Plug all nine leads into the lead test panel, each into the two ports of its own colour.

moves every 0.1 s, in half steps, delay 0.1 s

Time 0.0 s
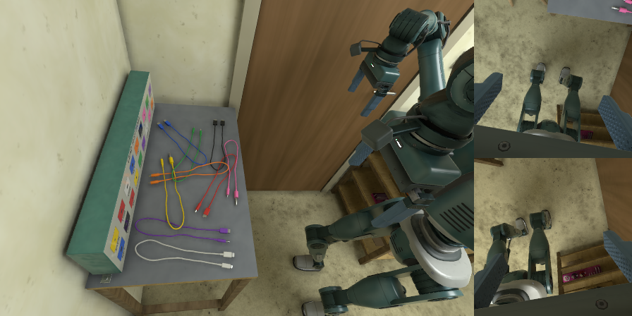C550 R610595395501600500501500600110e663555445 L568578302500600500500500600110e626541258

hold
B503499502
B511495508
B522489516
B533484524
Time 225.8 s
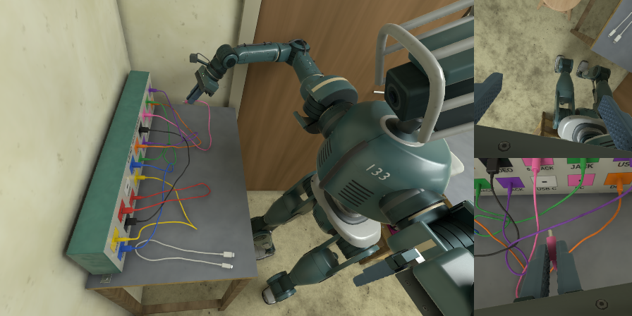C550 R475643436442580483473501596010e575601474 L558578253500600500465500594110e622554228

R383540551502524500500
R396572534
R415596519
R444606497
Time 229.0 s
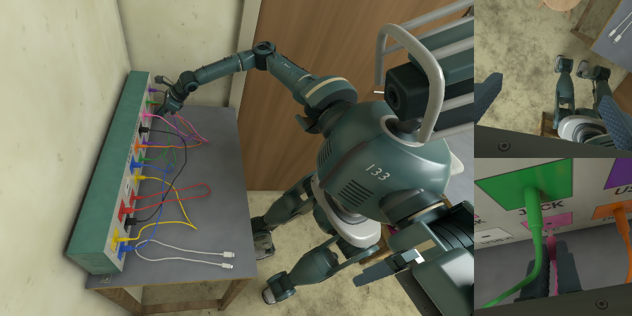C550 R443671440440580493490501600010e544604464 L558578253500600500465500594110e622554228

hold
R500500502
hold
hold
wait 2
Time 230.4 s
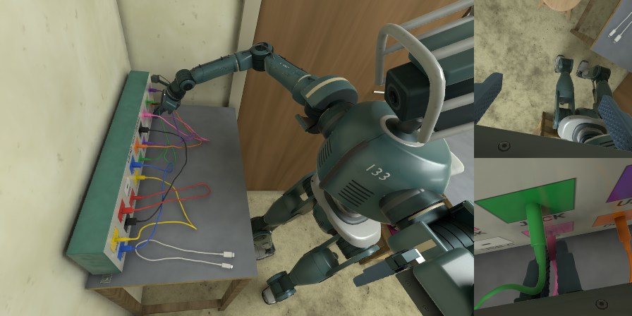C550 R441671440442581493490501600010e542605463 L558578253500600500465500594110e622554228

hold
R488500499
R480500499
R476498499
R474500498
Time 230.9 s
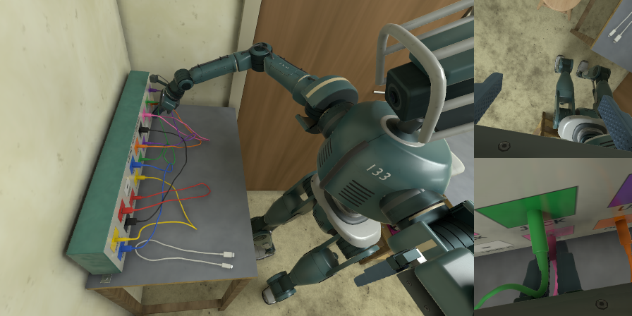C550 R439671440442581493490501600010e540605462 L559578253500600500465500594110e622554228

R478500499
R480500499
R488500499
R494500500
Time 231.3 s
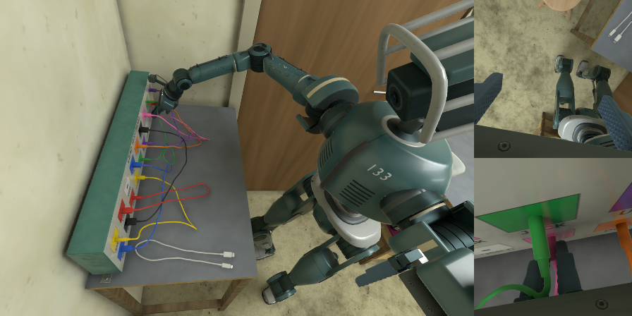C550 R439671440443582494491501600010e539605461 L559578253500600500465500594110e622554228

R498500500
R502500500
hold
hold
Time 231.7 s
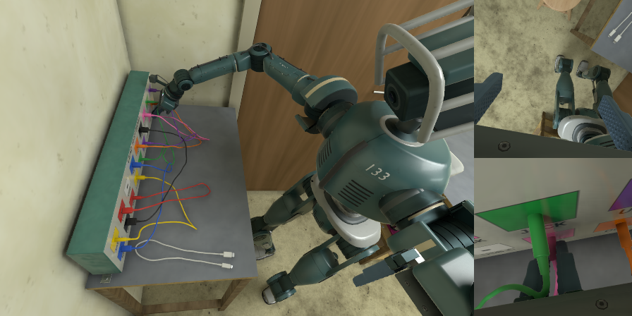C550 R439671440441581494491501600010e540605462 L558578253500600500465500594110e622554228

hold
R502498500498500500510
hold
hold
hold
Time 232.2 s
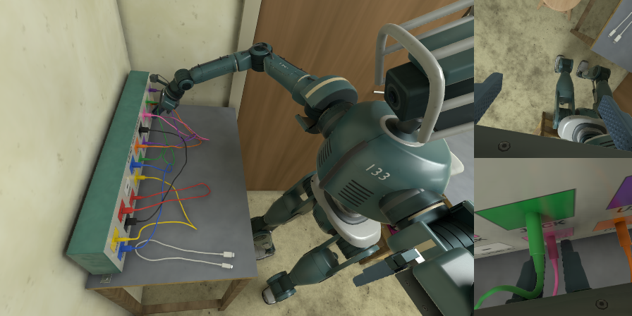C550 R439671440441581493491502600020e541605462 L558578253500600500465500594110e622554228

R510490501
R528468504
R550444505500500500504
R568428502
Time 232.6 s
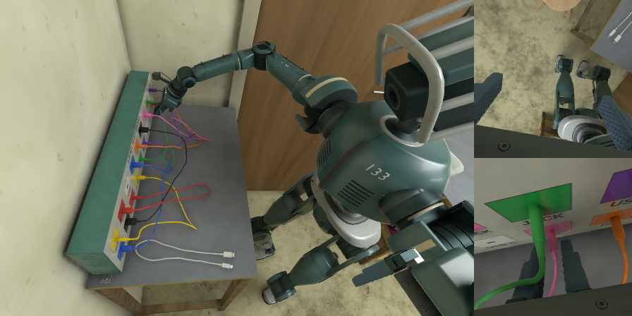C550 R443666440441581493491502600020e543604464 L558578253500600500465500594110e622554228

R573420482500500498500
R565416450
R545424415500500496500
R525440387
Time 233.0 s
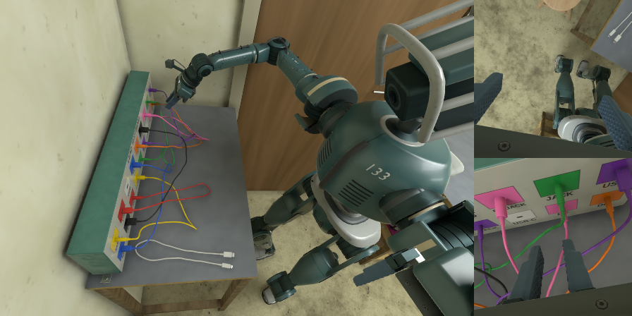C550 R457650434442581493490502600024e556601470 L558578253500600500465500594110e622554228

R510456368500500496500
R504470362500502494500e416496457 Le500502500
R505476360
R502476362502500496500
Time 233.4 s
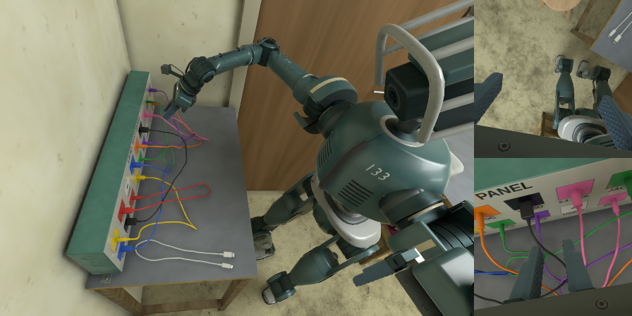C550 R460642407445583494491502600024e545601465 L558578253500600500465500594110e622554228

R507484360500500494500
R505486360500500494500
R506488362500500494500e418484407
R506488362e424476395
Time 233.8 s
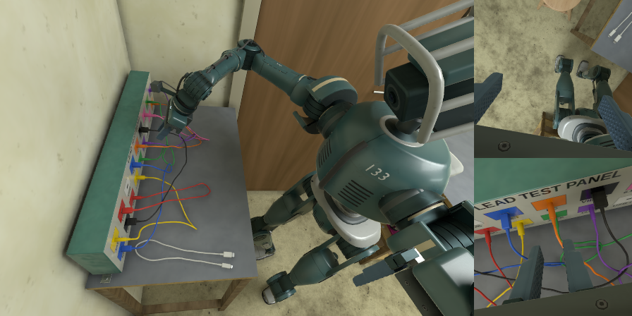C550 R461638378449586495491501600024e526599450 L558578253500600500465500594110e622554228

R506490362500500496500
R507494360498500496500
R507502360498500496500
R507512360
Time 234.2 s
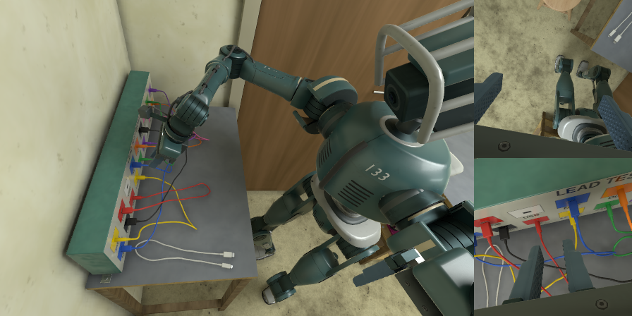C550 R462636350451587495492501600024e511595427 L558578253500600500465500594110e622554228

R494526375500500498500e475506382
R474540398e486512399
R458546435e494518430
R454544469e498518460
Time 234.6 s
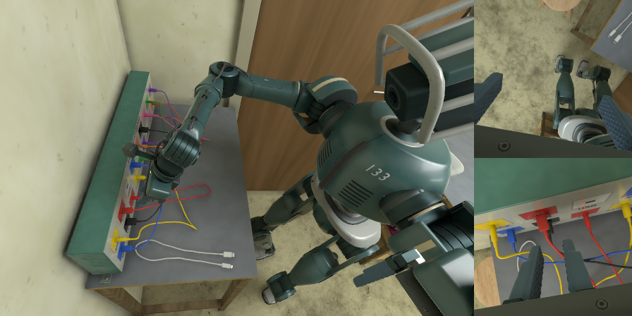C550 R459642326453588496492501600024e506596402 L558578253500600500465500594110e622554228

R462530492e499518482
R480512499e500508496
hold
hold
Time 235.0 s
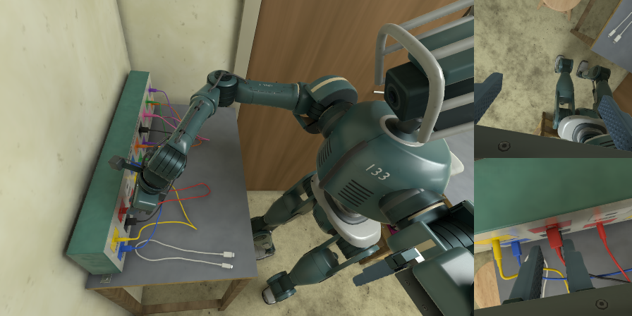C550 R453647323452588495492501600024e505599396 L558578253500600500465500594110e622554228

hold
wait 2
R500504500
R490518499
R482534499
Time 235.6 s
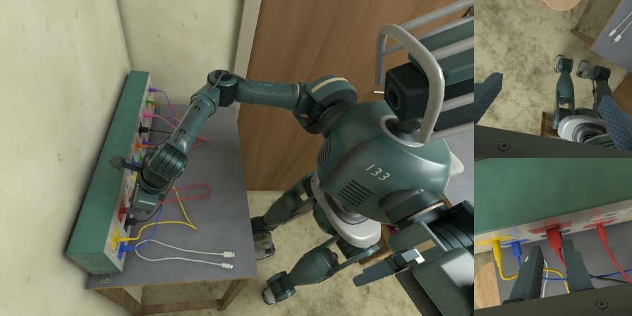C550 R453647324452588495492501600024e505599396 L558578253500600500465500594110e622554228

R482532499
R490522499500498500500
R496508500
R498504500
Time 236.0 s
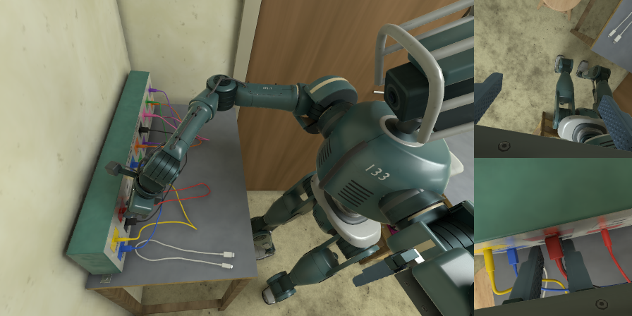C550 R450653323452588495492501600024e505602395 L558578253500600500465500594110e622554228

hold
R500500498500500500476
hold
hold
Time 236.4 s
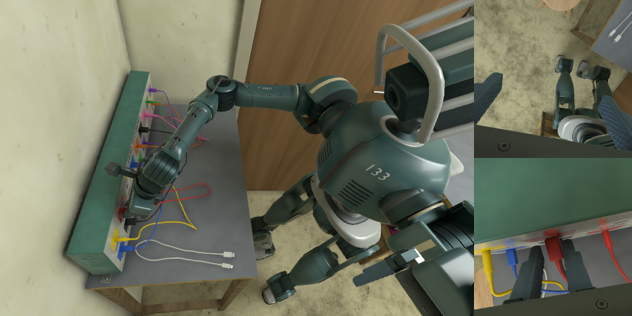C550 R449653323452588495491501600019e505603394 L558578253500600500465500594110e622554228

R500500500
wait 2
R494500500
R488498499
R482498499
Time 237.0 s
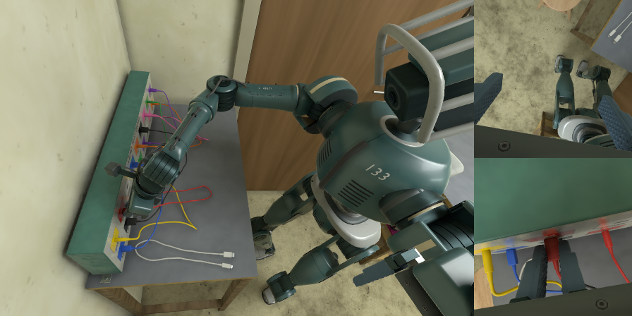C550 R449653323452588495491501600015e505603394 L558578253500600500465500594110e622554228

R476498499
hold
hold
R486500499
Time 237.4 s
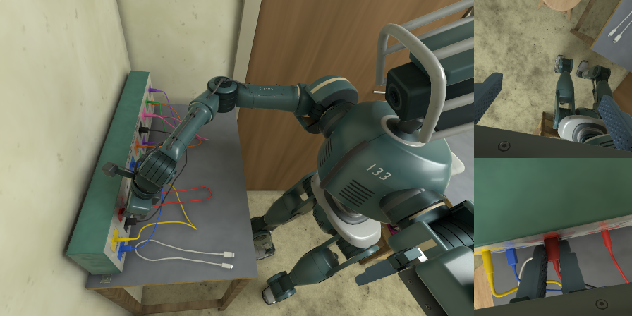C550 R449653323454589495491501600015e505603393 L559578253500600500465500594110e622554228

R492500500
R498500500
R500500500
R502500500
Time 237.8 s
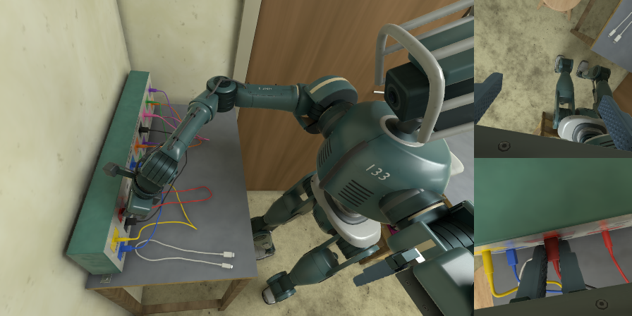C550 R449653323453588495491501600015e505603394 L558578253500600500465500594110e622554228

hold
hold
R494498500
R486498499
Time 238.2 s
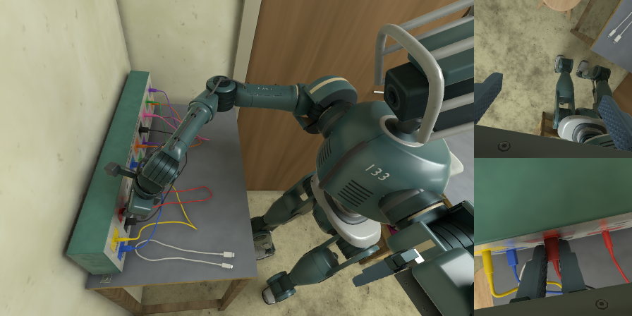C550 R449653323452588495491501600015e505603394 L558578253500600500465500594110e622554228

R480498499
R474498498
R472498498
R474498498
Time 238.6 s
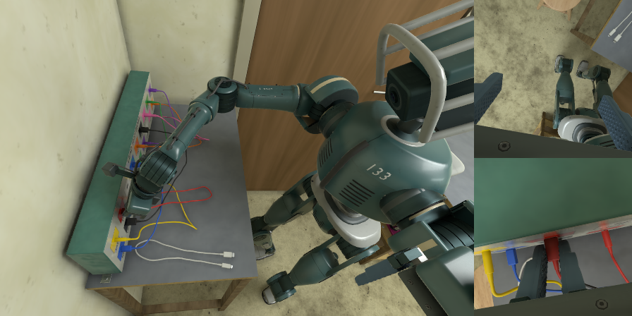C550 R449653323455589495491501600015e505603393 L559578253500600500465500594110e622554228

R482498499
R490500499
R496500500
R500498500
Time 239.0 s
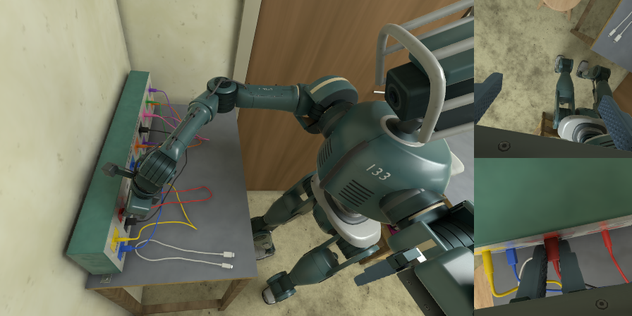C550 R449653323454589495491501600015e505603393 L558578253500600500465500594110e622554228

R500498500
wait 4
R500496498
hold
hold
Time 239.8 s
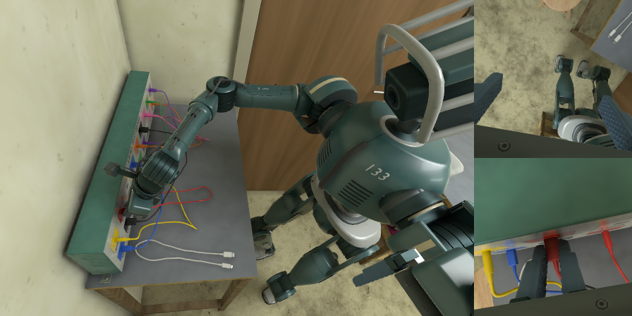C550 R449653323453588495491501600015e505603394 L558578253500600500465500594110e622554228

R500496500500500500510
hold
hold
hold
hold
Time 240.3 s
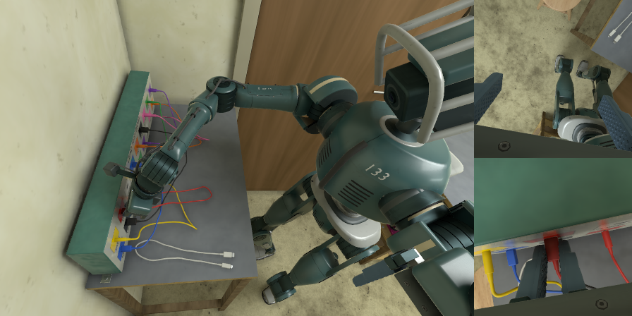C550 R449653323453588495491501600015e505603394 L558578253500600500465500594110e622554228

R502500500500500502500
hold
hold
R508488500e498486502
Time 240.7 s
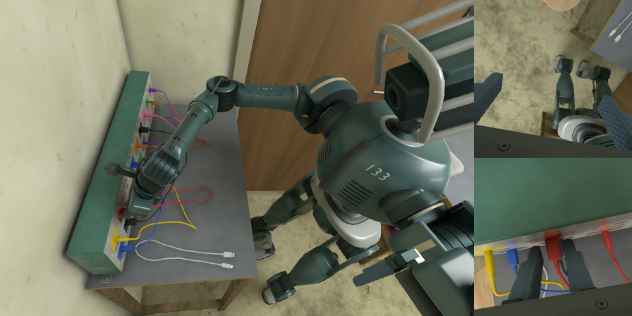C550 R449653323452588495491501600025e505603394 L558578253500600500465500594110e622554228

R524464501
R539450518500500500494
R549456545
R542492571
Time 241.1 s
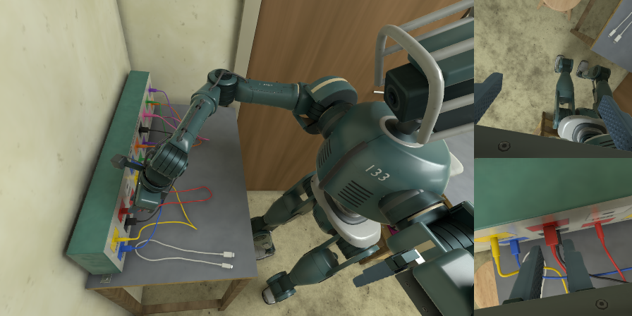C550 R455646325452588495491501600019e505599397 L558578253500600500465500594110e622554228

R529542586
R503580580e512528573
R477588553
R458574526
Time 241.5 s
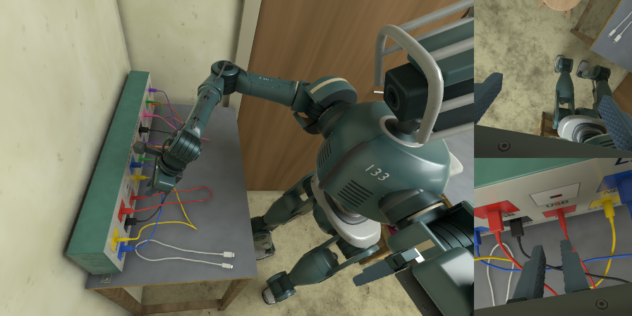C550 R459655341452588495491501600019e507602414 L558578253500600500465500594110e622555228

R455554507
R466530500
R484512499
hold
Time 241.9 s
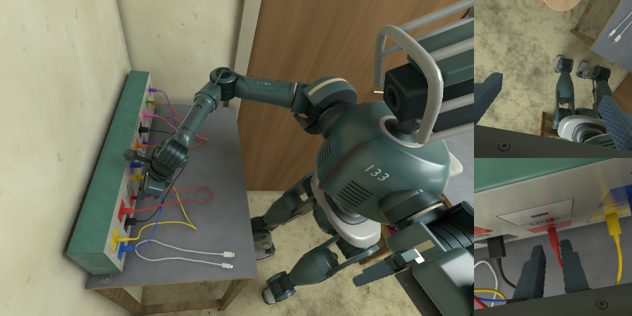C550 R451665343452588495491501600019e507607413 L558578253500600500465500594110e622555228

hold
hold
R498502500
R490518497
R484534497
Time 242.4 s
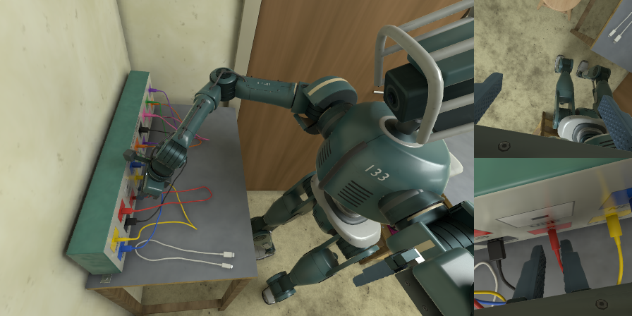C550 R450665343452588495491501600019e507607413 L558578253500600500465500594110e622555228

R484534499
R488520499
R494508500
hold
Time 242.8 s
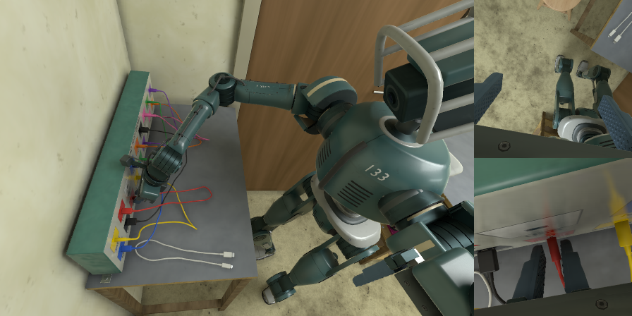C550 R447671343452588495492501600019e507610411 L558578253500600500465500594110e621555228

R500500500
R500500500500500500481
hold
hold
hold
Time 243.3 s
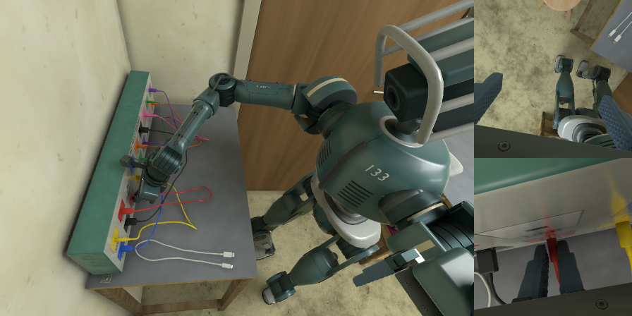C550 R447671343452588495491501600011e507610411 L558578253500600500465500594110e621555228

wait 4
R500502498
hold
hold
R494502498
R488502497
R482500497
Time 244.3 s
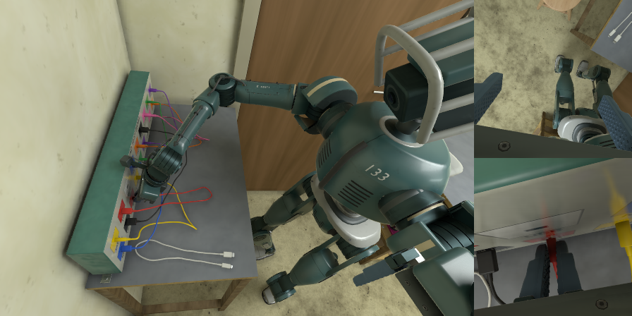C550 R447671343452588495492501600010e507610411 L558578253500600500465500594110e621555228

R478500497
hold
hold
R488502497
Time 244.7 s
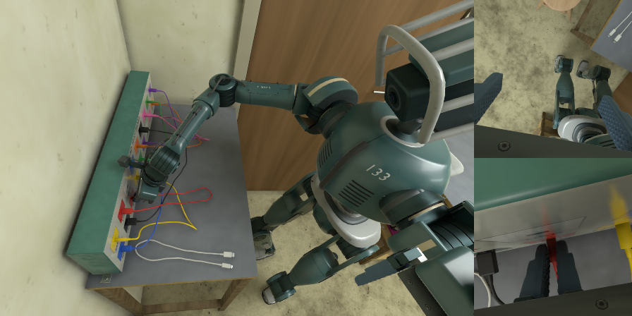C550 R447671343454589496492500600010e507611410 L559578253500600500465500594110e622555228

R494502498
R500502498
R504500498
hold
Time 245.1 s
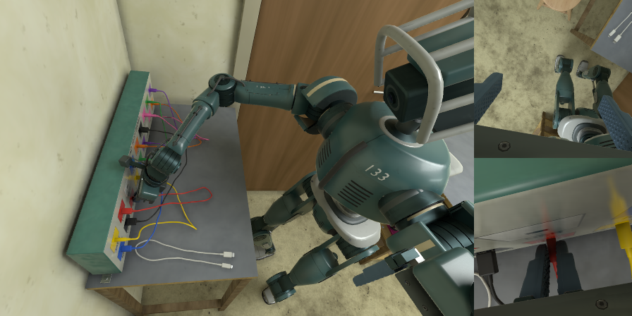C550 R447671343452588496492501600010e507611410 L558578253500600500465500594110e621555228

R504500498
hold
hold
R504500498500500500510
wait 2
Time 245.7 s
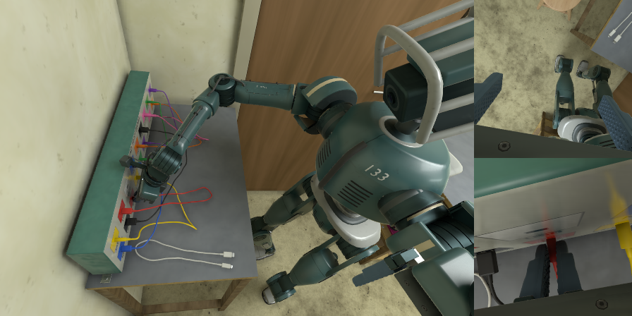C550 R447671343452587495492501600011e507611411 L558578253500600500465500594110e621555228

hold
R508488502
R524464503e501478516
R544442503498492500506e504468532
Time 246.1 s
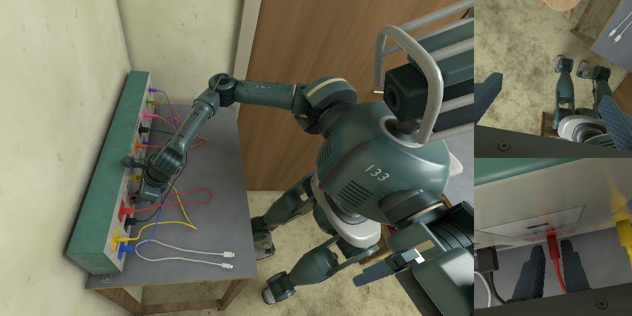C550 R448670343452587495492501600020e507610411 L558578253500600500465500594110e622555228

R560430502498480500500e509460549
R568432496500460500500e513470553
R575442487502436500500e517478555
R572464476502420498500e517486551
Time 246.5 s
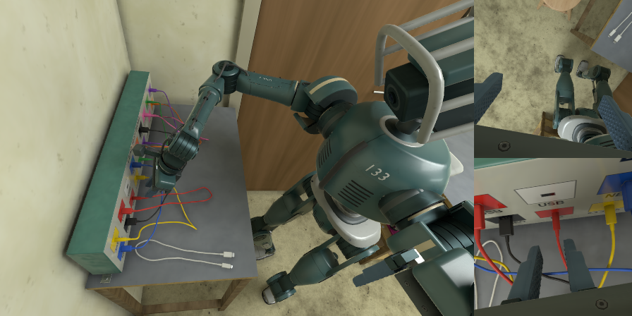C550 R460657343453587488477501597026e509604420 L558578253500600500465500594110e622554228

R566490466500416498500e514494537
R559510459500416500500
R555516459500416500500
R552516461500416500500
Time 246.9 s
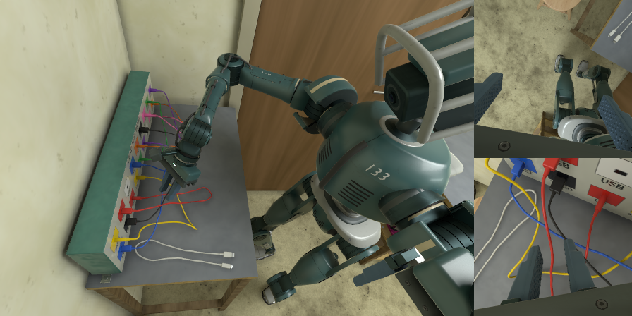C550 R474654336467587464427501569026e512602428 L558578253500600500465500594110e622554228

R550516465500416500500
R550518465500414500500
R550516467500414500500
R550516469502414500500
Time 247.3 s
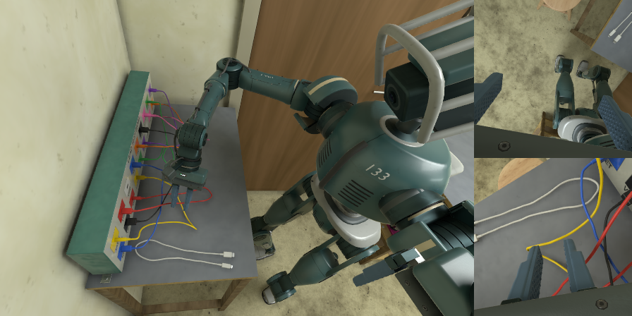C550 R484657329493587451401501516026e511606426 L558578253500600500465500594110e622554228

R548516469500416500500
R550516469500416500500e484512439
R550516469500416502500
R552516469500416502500
